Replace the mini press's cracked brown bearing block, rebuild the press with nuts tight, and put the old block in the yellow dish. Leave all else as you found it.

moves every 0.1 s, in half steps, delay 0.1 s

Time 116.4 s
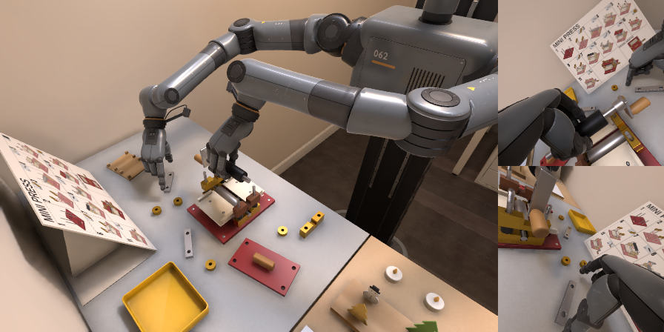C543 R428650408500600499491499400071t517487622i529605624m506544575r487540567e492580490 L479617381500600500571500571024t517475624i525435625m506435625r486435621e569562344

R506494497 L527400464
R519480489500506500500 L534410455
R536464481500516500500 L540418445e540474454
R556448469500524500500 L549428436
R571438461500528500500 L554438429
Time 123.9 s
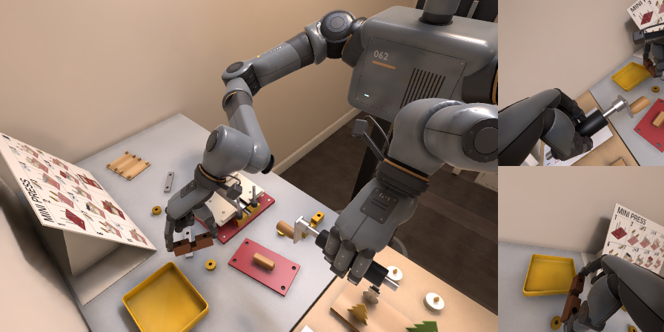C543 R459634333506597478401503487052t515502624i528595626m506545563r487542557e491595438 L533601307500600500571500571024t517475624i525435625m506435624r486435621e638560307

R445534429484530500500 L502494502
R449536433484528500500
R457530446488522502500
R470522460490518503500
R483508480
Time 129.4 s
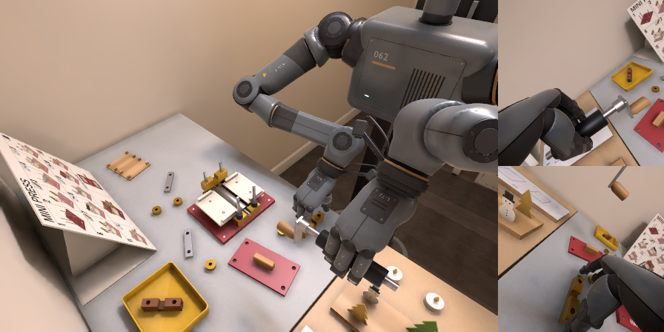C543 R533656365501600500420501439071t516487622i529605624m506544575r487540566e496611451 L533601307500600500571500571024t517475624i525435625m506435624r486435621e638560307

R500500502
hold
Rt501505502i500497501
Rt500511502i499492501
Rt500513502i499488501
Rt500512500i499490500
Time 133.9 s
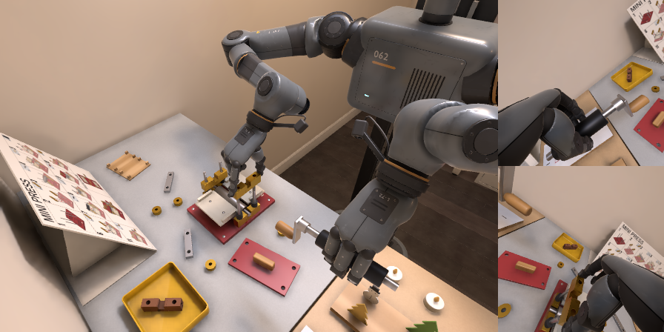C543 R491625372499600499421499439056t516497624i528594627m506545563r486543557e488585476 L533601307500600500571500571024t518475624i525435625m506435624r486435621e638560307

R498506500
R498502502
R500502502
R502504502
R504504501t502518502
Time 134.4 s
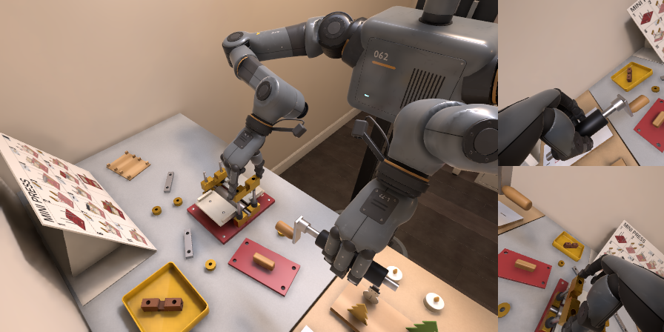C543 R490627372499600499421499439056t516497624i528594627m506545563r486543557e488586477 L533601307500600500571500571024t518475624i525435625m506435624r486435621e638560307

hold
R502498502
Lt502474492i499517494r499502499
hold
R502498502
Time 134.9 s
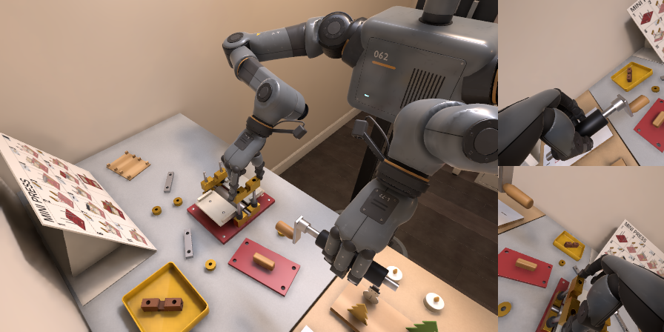C543 R490628372499600499421499439056t516498624i528594627m506545563r486543557e488587477 L533601307500600500571500571024t517475624i525435625m506435624r486435621e638560307

R502506502
R502512502
R500516502
R500514502
R502508502
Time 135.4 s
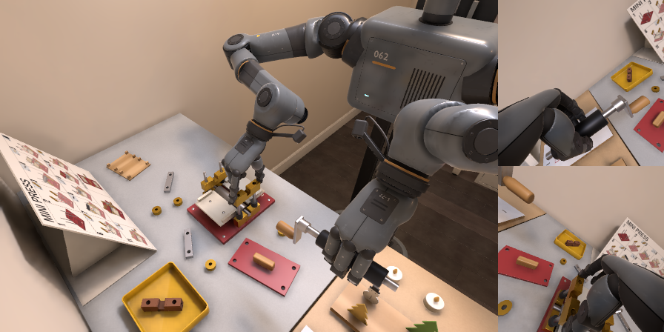C543 R490631372499600499421499439055t516499624i528594627m506545563r486543557e488588477 L533601307500600500571500571024t517475624i525435625m506435624r486435621e638560307

Rt501518501
hold
R500498502500500500500
R500502502t503516501i500492501
R500516502
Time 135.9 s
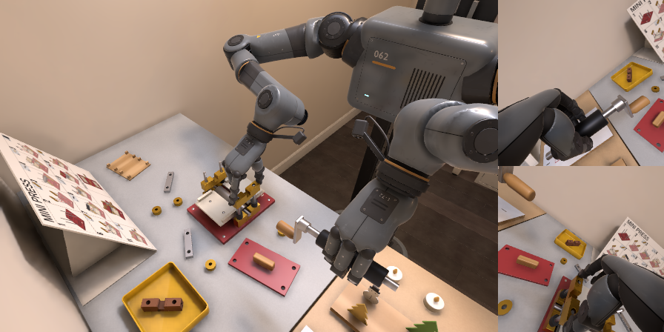C543 R491632372498600499421498439054t516499624i528594627m506545563r486543557e489589477 L533601307500600500571500571024t517475624i525435625m506435624r486435621e638560307

R500530502
R502540502
R502542502t502517501e504512499
R500534502 Lm500507497r499502500
R502520502
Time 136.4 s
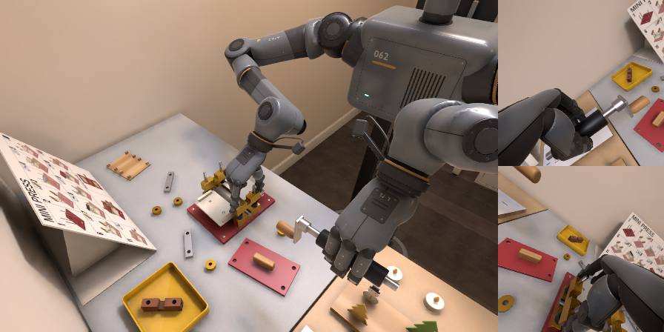C543 R490640372498600499421498439055t515499624i528594627m506545563r486543557e490592477 L533601307500600500571500571024t517475624i525435625m506435624r486435621e638560307

R502512502
hold
hold
Rt503512501i500494501 L498476500
Rt501504501i500498501 L498452502
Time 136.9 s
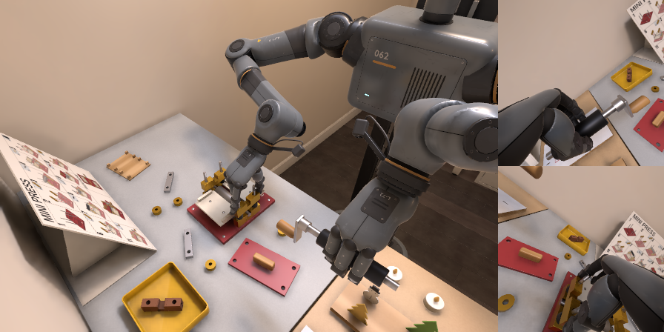C543 R490640372498600498421497439055t515498624i528594627m506545563r486543557e490592477 L533600307500600500571500571024t517475624i525436625m506435624r486435621e638560307

Rt500499500i500501500 L495422507
R502502502i500502499 L494402513
R501480504t500499500i500502499 L485388522
R499458506500498500500t500498500i500502499 L481390533
R484448513500492500500t501494499i501505499m500499502r500499502 L473398547
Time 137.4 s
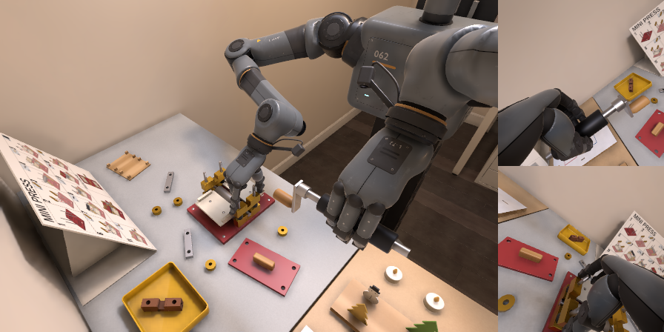C543 R490637372499600499421498439057t515496624i528593627m506545563r486543557e489590478 L530576311500600500571500571024t517475624i525436625m506435624r486435621e631552308

R465448521500484500500t501493499i501509498m500499505r500499505 L464410556
R441448535502476500500t502494498i501509497m500500506r500499505 L452426568502500500500
R424452546502472500500t501496499i501506498m500500506r500499506 L445442579
R413466553500470500500i501505498m500500506r500499505 L440464586
R409482556500470500500m500499505r500499504 L439482590
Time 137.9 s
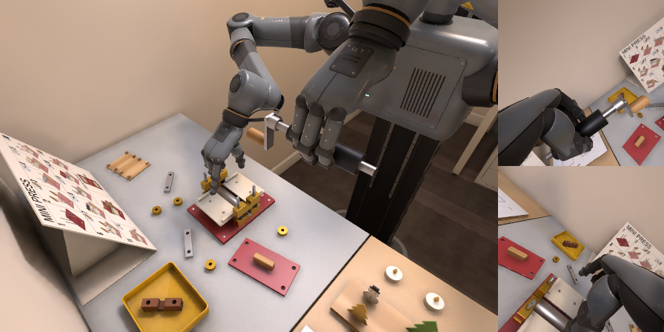C543 R474625382499600500436499423069t516487622i529601625m506544571r487541564e493572493 L516559330501600501571499571024t517475624i525436625m506435624r486435621e611542314

R409502556500470500500 L441500590
R409516554500470500500 L440514586
R411528552502470500500 L441528582
R414540549502468500500 L445540579
R418552549502468500500 L449550576e441520537
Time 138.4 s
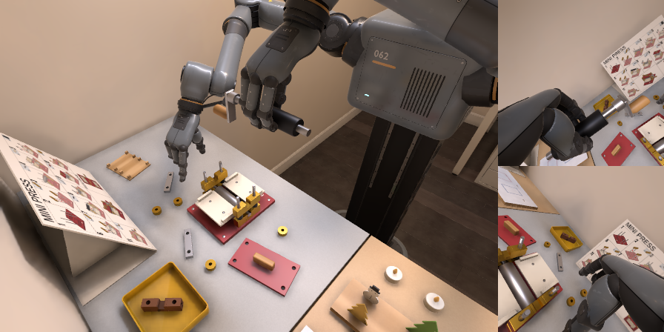C543 R450630396500600500461500408068t516487622i529601625m506543574r487540566e496563498 L500565353501600500571499571024t517475624i525436625m506435624r486435621e591540325

R424558548502470500500 L450558574502500502500
R430564545502470500500 L454566568
R436568542502470502500 L457572563
R450560534502476502500 L462578558
R467544523502482502500e488532473 L465582552
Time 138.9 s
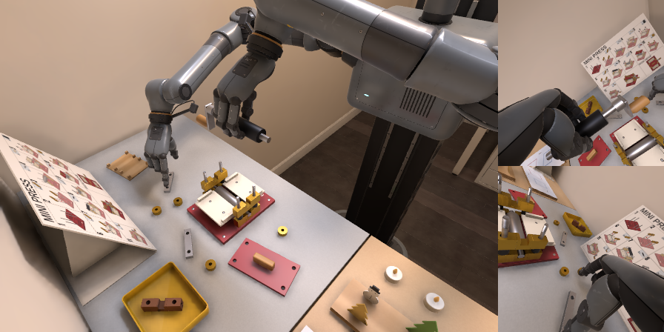C543 R431647407500600500486500401068t516487622i529601625m506543574r487540566e493576492 L487585371500600501571499571024t517475624i525436625m506435624r486435621e577548336

R483522511500490502500 L470588545
L478592540
L481594533
L484596527
R502498502 L489600520502500502500e486558514
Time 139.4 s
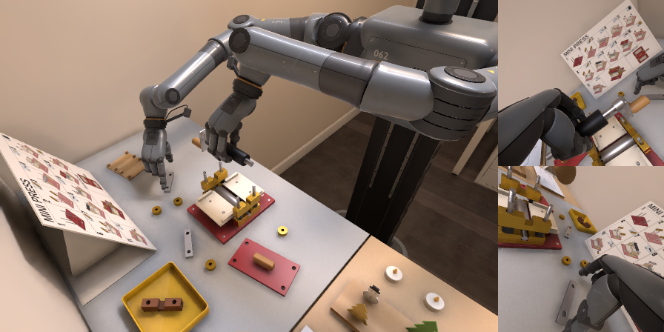C543 R429650408500600500490500400068t516487622i529601625m506543574r487540566e492578490 L480612381500600501571499571024t517475624i525436625m506435624r486435621e569559344

L492600513e490556512
L495588507
L501568504
L503538504
hold
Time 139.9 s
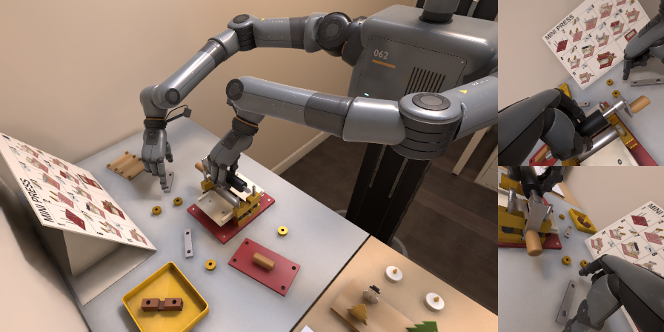C543 R429650408499600500490500400068t516487622i529601625m506543574r487540566e492578490 L478634383500600502571499571024t517475624i525436625m506435624r486435621e567570347

hold
L504492499m500506498r499503499
hold
L502494500
hold
L502494500
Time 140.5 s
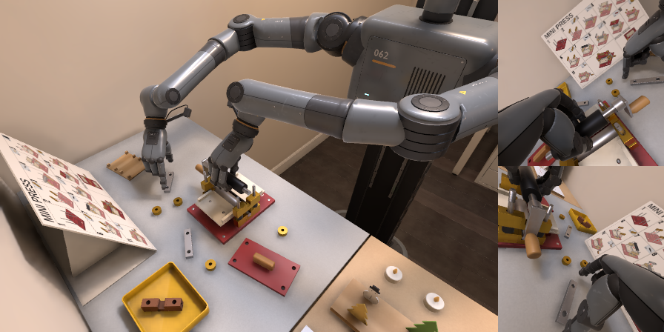C543 R429650409499600500490500400068t516487622i529601625m506543574r487540566e492578490 L478634383500600502571499571024t517475624i525436625m506435624r486435621e567570347

R502496500
L504494497
hold
hold
hold
L499508496500504502500
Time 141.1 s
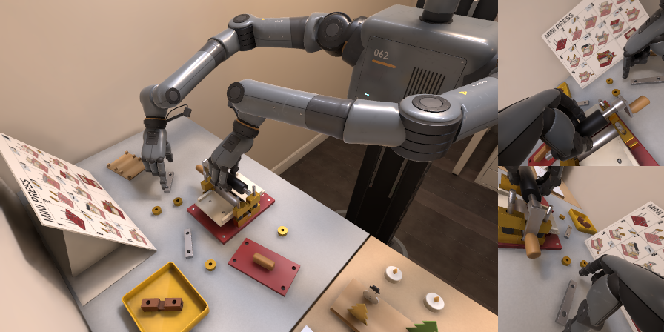C543 R429650408499600500490500400068t516487622i529601625m506543574r487540566e492577490 L478634383500600502571499571024t517475624i525436625m506435624r486435621e567570347

L497524492501506504500
L499528492501504504500
L501522494500502502500
L502518498
L502518500
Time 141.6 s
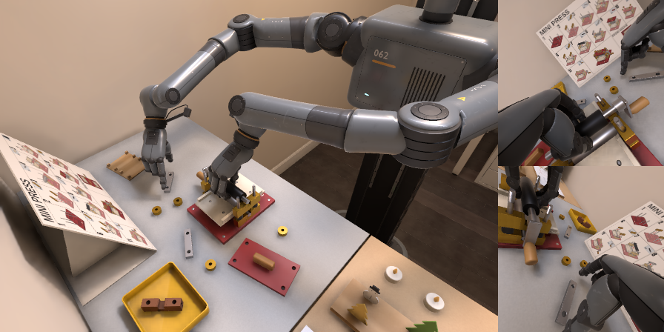C543 R429650408499600500490500400068t516487622i529601625m506543574r487540566e492577490 L478641382498600502573500568024t517475624i525436625m506435624r486435621e568573346

L502520500i499516495r499502500
R502500498 L501520496
R499500496 L501514496
L499508494i499515495r499502499
hold
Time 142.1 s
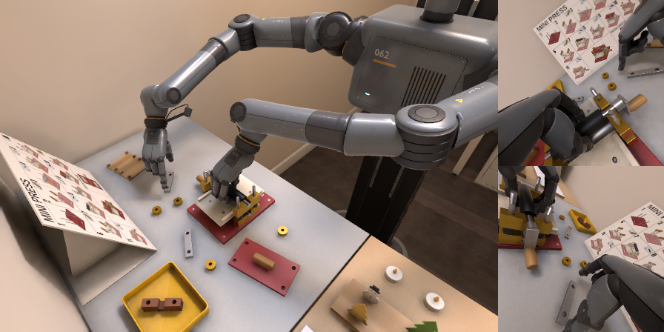C543 R429649408499600500490500400068t516487622i529601625m506543574r487540566e492578490 L478644382498600502573500568023t518476624i525437625m506436624r486436621e568575347

hold
hold
Lr499501500
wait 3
R500500500 L497504496
hold
hold
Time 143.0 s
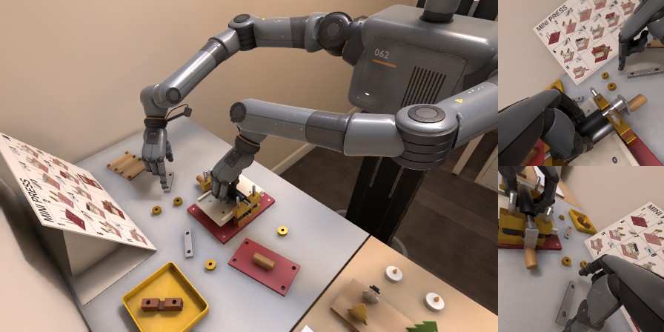C543 R429649409499600500490500400068t516487622i529601625m506543574r487540566e492578490 L478644382497600502573500568023t517476624i525437625m506436624r486436621e568575347

hold
R498502500
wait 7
R500504498 L499502496t502475492i499514495m500504498r499501500
R498518498500498500500 L499506496t501488497i500507498m500502499
R498534498 L497504496t500501500i500501500m500500501r500500499
R500540498502498500500 Li500499500m500499500r500499500
R500534498 L500498498t500501500i500498500m500498500r500497500
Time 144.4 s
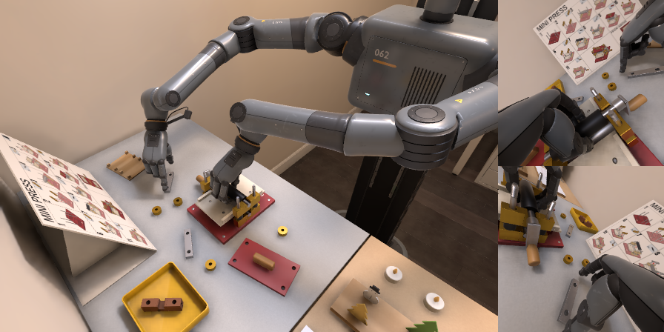C543 R429654408499600500491500400068t516487622i529601625m506543574r487540566e491581489 L478644382497600502573500568025t517479624i525437625m506436624r486436620e568575347

R500520498 L502480498i500497500m500497500r500497501
L504456497t500501500i500496500m500496500r500496500
Ri501505498 L512434488t500505499i501489500m500490500r499491500e512472474
Ri501506498 L523422476t500511499i501485500m500486500r499487500e520466461
Ri501506498 L538422458t500510500i501485500m500486501r499486500e532462445
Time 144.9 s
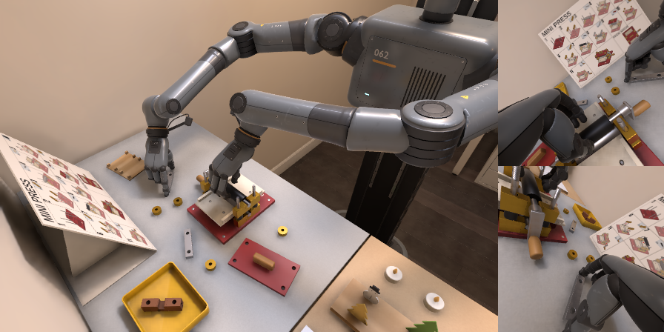C543 R429658408499600501492500400069t516487622i529601625m506543574r487540566e491582488 L479634380497600502573501568038t517483624i526428625m506428624r485428621e570569341

Ri501506498 L552430444
L563440434498500498500
Ri500501500 L566450429m500498500
Ri500498501 L568458427500498498500
L570464427t500499500
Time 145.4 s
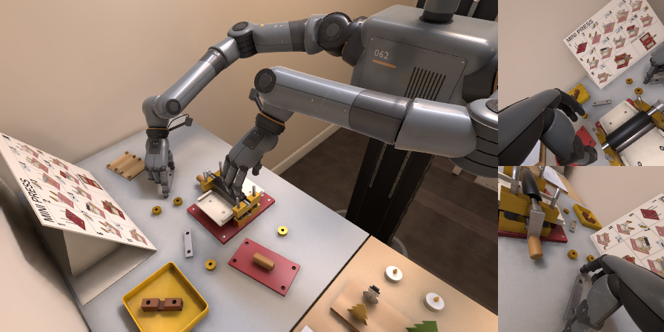C543 R429658408499600501492501400072t516487622i529607623m506543574r487540566e491582488 L494617363497600501573501568059t517491624i527416625m506416625r484416621e586559323

L572468425
L572470425
L571472423
L571474423499498496500
L573476422
